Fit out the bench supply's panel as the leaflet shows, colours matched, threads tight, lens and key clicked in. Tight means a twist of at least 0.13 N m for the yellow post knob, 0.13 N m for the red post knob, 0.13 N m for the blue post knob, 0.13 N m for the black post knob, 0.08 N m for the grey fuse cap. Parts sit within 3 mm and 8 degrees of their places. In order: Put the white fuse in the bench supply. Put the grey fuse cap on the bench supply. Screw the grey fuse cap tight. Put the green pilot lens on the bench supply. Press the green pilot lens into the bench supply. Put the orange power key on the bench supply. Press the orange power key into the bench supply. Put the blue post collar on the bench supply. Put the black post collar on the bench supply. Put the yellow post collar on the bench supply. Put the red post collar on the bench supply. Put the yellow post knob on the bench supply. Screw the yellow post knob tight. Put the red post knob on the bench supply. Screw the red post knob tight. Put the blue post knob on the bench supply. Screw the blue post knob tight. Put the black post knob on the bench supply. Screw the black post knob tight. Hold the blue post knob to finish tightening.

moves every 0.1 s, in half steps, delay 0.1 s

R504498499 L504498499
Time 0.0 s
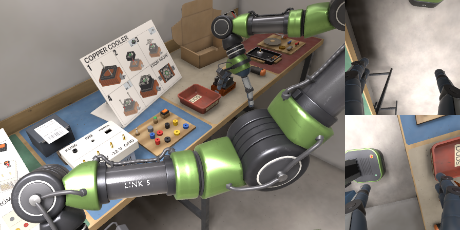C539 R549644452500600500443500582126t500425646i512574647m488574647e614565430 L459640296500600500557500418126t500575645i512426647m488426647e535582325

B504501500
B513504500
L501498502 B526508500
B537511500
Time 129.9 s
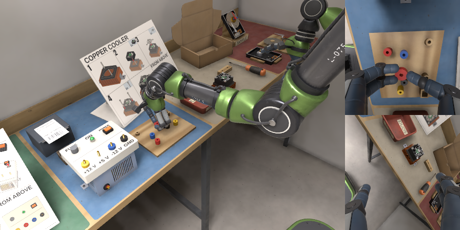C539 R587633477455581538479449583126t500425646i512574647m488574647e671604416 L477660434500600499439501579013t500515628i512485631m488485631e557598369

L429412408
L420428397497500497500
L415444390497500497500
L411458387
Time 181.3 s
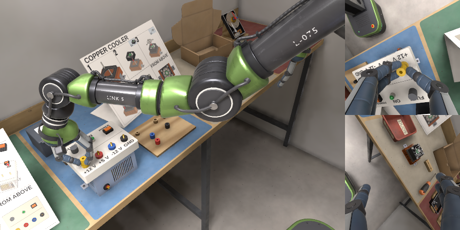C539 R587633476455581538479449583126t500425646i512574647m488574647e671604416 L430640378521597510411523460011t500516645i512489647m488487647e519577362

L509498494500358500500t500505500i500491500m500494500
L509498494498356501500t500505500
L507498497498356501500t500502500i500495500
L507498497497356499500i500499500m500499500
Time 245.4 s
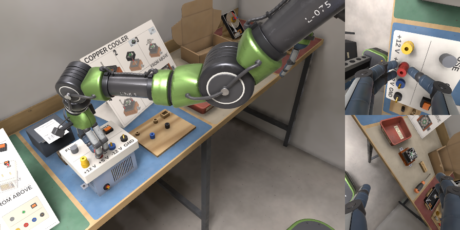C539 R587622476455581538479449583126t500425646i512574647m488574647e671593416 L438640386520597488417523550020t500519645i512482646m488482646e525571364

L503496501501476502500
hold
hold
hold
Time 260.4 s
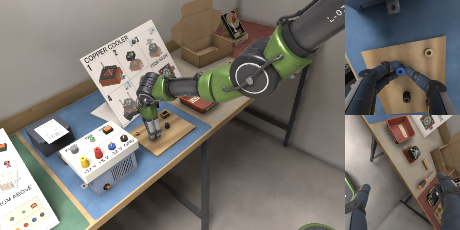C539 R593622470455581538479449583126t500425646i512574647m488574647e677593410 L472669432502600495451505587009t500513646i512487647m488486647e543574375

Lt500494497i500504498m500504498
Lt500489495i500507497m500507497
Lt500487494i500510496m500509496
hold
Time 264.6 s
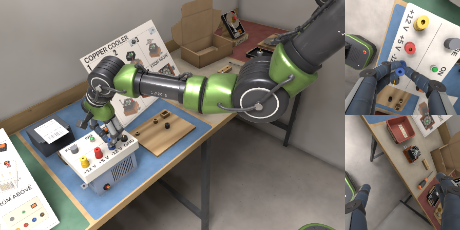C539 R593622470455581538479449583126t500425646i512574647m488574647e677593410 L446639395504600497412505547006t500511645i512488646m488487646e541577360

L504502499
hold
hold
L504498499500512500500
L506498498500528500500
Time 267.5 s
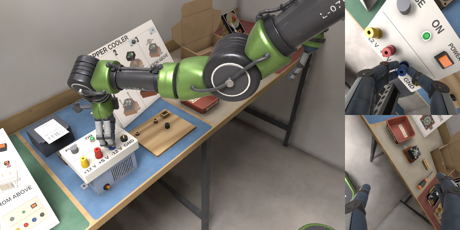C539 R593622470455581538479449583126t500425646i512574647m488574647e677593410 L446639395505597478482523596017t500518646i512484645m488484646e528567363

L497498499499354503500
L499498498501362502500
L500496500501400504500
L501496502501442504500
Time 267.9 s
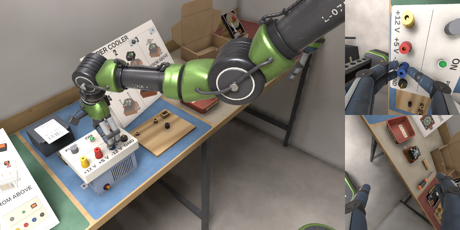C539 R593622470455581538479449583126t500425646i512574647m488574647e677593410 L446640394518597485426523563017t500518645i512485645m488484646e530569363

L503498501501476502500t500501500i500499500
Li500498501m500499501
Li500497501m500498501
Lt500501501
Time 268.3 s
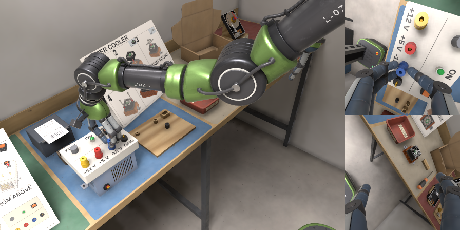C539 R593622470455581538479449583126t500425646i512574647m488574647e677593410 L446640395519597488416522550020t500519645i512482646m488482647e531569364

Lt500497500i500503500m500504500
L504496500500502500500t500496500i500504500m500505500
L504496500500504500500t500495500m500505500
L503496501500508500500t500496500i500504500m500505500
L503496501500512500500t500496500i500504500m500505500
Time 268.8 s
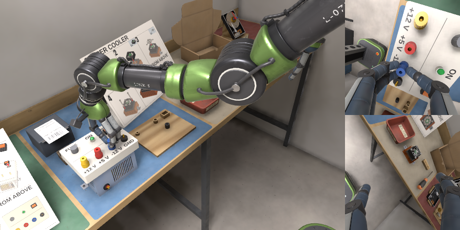C539 R593622470455581538479449583126t500425646i512574647m488574647e677593410 L446640395519597488417522552011t500515645i512486646m488487647e531569364

L503498501500524500500t500501500i500504500m500505500
L504498500500540500500t500498499i500501499m500503499
L507498501500574500500t500493497i500505498m500506497
L507498501500606500500t500487495i500508497m500508496
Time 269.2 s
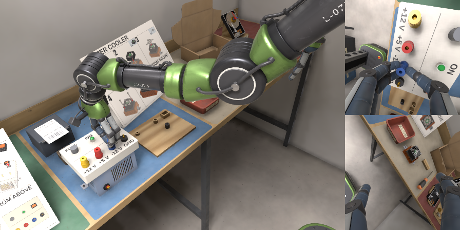C539 R593622470455581538479449583126t500425646i512574647m488574647e677593410 L446639395517597485425523562010t500515645i512487647m488489647e531569364

L508498503500630500500t500486494i500509496m500508496
L510498503500642500500i500508497
L511496500502646499500m500508497
L510496498502648499500t500488495
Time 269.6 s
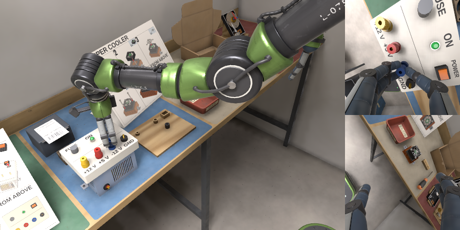C539 R593622470455581538479449583126t500425646i512574647m488574647e677593410 L446640395504597477480524595007t500513645i512489646m488489646e529568364

L510496498502648499500
L509496496501648497500
L509496494499646498500
L508496493499646498500
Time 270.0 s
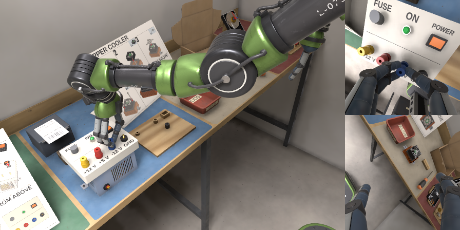C539 R593622470455581538479449583126t500425646i512574647m488574647e677593409 L447640395485597482562523575007t500513645i512489646m488490646e525564365

L506496493499646498500
L505496491499648498500
L503496492497648499500
L503496490497648499500
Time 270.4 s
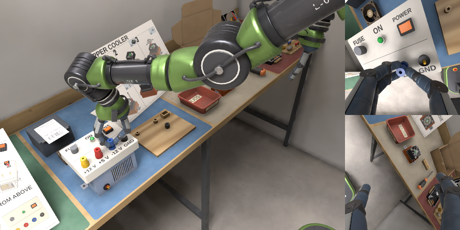C539 R593622470455581538479449583126t500425646i512574647m488574647e677593410 L447640395477597496595523518007t500513645i512489646m488490646e523561366

L501496491497648499500
L499496492497646499500
L499496492498646501500
L497496493498648501500
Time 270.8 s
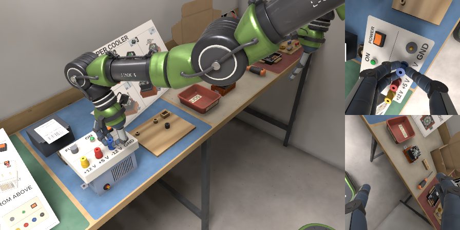C539 R593622470455581538479449583126t500425646i512574647m488574647e677593410 L447640394483597516575523438007t500513645i512489646m488490646e523560367

L496494495496648501500
L496496495496648501500
L495496498497648503500
L496496500497640503500
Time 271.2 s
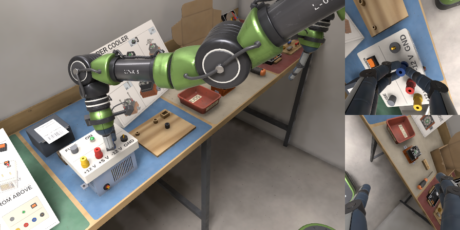C539 R593622470455581538479449583126t500425646i512574647m488574647e677593410 L447640393499597523508523403007t500513645i512489646m488490646e525562367

L497494499497604503500
hold
Lt500491497i500507497m500507497
L502496499501508502500t500493498i500506498m500506498
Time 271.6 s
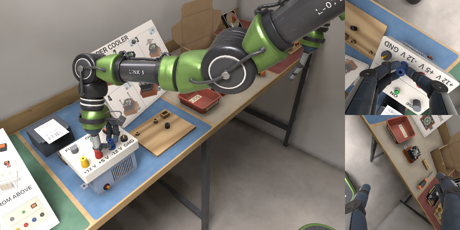C539 R593622470455581538479449583126t500425646i512574647m488574647e677593410 L446640393508597521465522409007t500513645i512488646m488489646e527565367

hold
Lt500492497
L504496499500500500500
Lt500494498i500505498m500504498
L504496499500494500500t500498499i500502499m500502499
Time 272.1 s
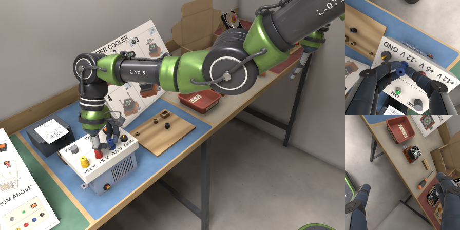C539 R593622470455581538479449583126t500425646i512574647m488574647e677593409 L446640393508597521463522410008t500513645i512488646m488489647e528565367

L504498499500482500500t500501500i500499500m500499500
L506498500500444500500t500502500i500498500m500498500
L508498499500404500500t500503500i500497500m500497500
L511498500500370500500t500504500i500496500m500496500
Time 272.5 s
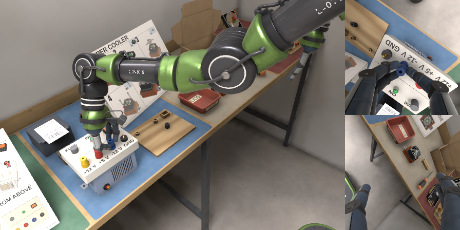C539 R593622470455581538479449583126t500425646i512574647m488574647e677593410 L446640394503597522485523404012t500516645i512486646m488487647e527564367

L511496500500356500500t500505500i500496500m500494500
L511496500500350500500
L511496500499348498500t500501500i500498500m500497500
L509496501499348498500
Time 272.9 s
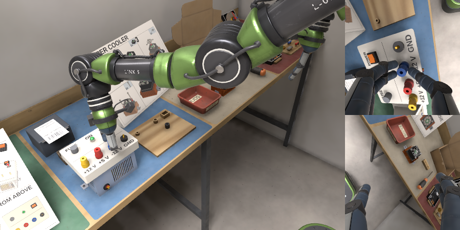C539 R593622470455581538479449583126t500425646i512574647m488574647e677593410 L447640394486597518557523421021t500520645i512482647m488482647e524561368

L507496501499348498500
L508498503500350500500
L506496504500348500500
L506496504502348499500
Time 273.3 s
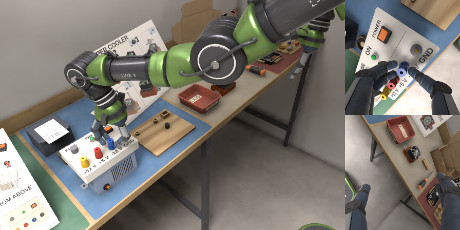C539 R593622470455581538479449583126t500425646i512574647m488574647e677593410 L447640395477597502596524488021t500519645i512482647m488481647e522560367

L503496503502348499500
L503496503502348499500
L501498504502348499500
L501498504502348499500
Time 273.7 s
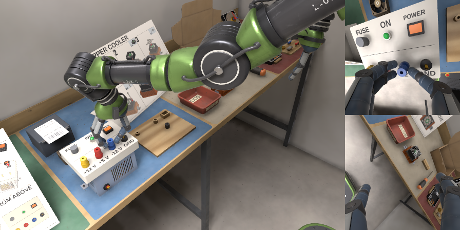C539 R593622470455581538479449583126t500425646i512574647m488574647e677593410 L447640395482597484575524562021t500519645i512482647m488481647e524562365

L500498504503348501500
L499498503503348501500
L499498503503348501500
L498496501503348501500
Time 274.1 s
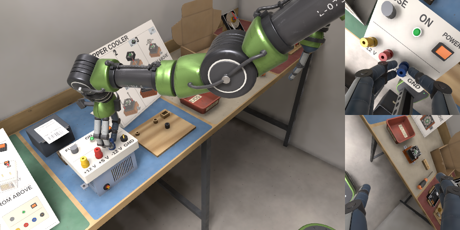C539 R593622470455581538479449583126t500425646i512574647m488574647e677593410 L446640395497597477515524596021t500519645i512482647m488481647e526565364

L497498499501350502500
L497496499501350502500
L497498499501356502500
L500496500501394504500
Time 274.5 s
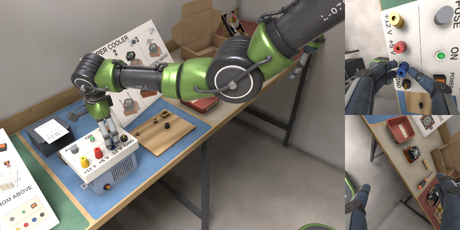C539 R593622470455581538479449583126t500425646i512574647m488574647e677593410 L446640395517597483433524571021t500519645i512482647m488481647e530568364

L500496500501438504500
hold
hold
hold
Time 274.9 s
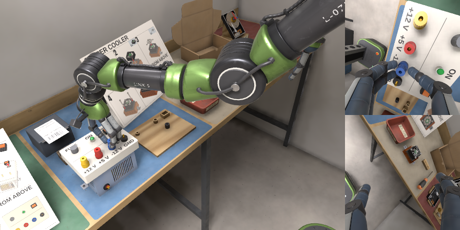C539 R593622470455581538479449583126t500425646i512574647m488574647e677593410 L446640395519597488416522550021t500519645i512482647m488481647e531569364

hold
L504498500500502500500t500496500i500504500m500505500
L504498500500504500500i500505500m500506500
L504498500500508500500t500496500i500505500
L504498499500512500500t500496500i500505500m500506500
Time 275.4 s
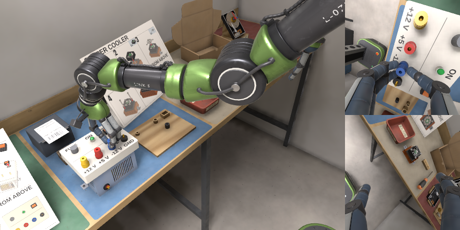C539 R593622470455581538479449583126t500425646i512574647m488574647e677593410 L446640395519597488417522551014t500516645i512485647m488485647e531569364

L504496499500524500500t500496500i500505500m500506500
L504496500500540500500t500499500i500501500m500501500
L505498502500574500500t500495498i500504498m500504498
L507498501500606500500t500490495i500507496m500507496
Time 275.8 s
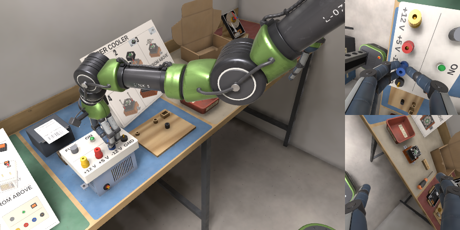C539 R593622470455581538479449583126t500425646i512574647m488574647e677593410 L446640395516597484429523566010t500515646i512487647m488488647e531569364

L507498501500630500500t500491496i500507497
L509496501500642500500t500491496
L509496501502646499500t500490496i500506498m500506498
L511496500502648499500t500489495i500507497m500507497
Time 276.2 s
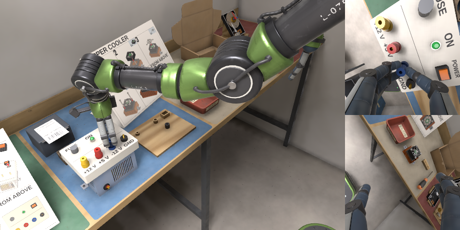C539 R593622470455581538479449583126t500425646i512574647m488574647e677593409 L446640395502597476490524597007t500514645i512489646m488490646e529567364

L510496498502648499500
L509494496501648497500m500508497
L509494496499646498500
L509494494499646498500
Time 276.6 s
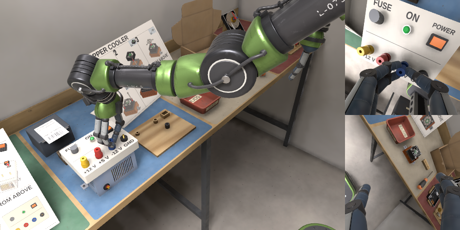C539 R593622470455581538479449583126t500425646i512574647m488574647e677593409 L447640395485597482562523575006t500513644i512489646m488490646e525564364

L506494493499646498500
L506494493499648498500
L503494492499648498500
L503494492497648499500
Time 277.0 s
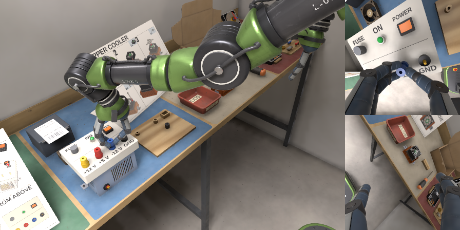C539 R593622470455581538479449583126t500425646i512574647m488574647e677593409 L447640394477597499597523509006t500513644i512489646m488490646e523560366

L501494493497648499500
L501494493497648499500
L500494494498648501500
L500494494498646501500
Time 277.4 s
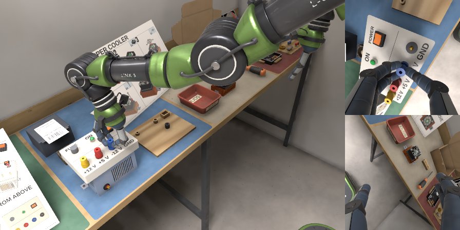C539 R593622470455581538479449583126t500425646i512574647m488574647e677593410 L447640394481597514580523445006t500513644i512489646m488490646e522560367

L498494494496646501500
L497494497496648501500
L497494497496648501500
L497494499499642503500
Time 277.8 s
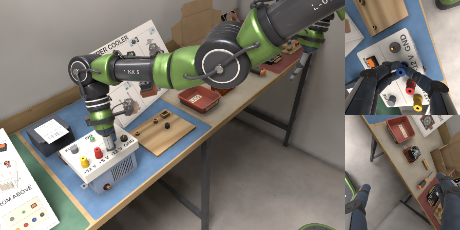C539 R593622470455581538479449583126t500425646i512574647m488574647e677593409 L446640394499597523508523403006t500513644i512489646m488490646e525562368

L499494498499604503500
L499494498499562503500
hold
L502494499499508503500
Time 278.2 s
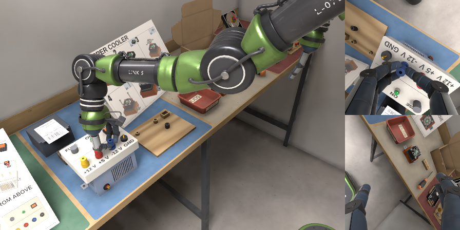C539 R593622470455581538479449583126t500425646i512574647m488574647e677593409 L446640394509597521464523409006t500513644i512489646m488490646e527565367

L504494499
hold
hold
L504494499500494500500t500492497i500505498m500506497
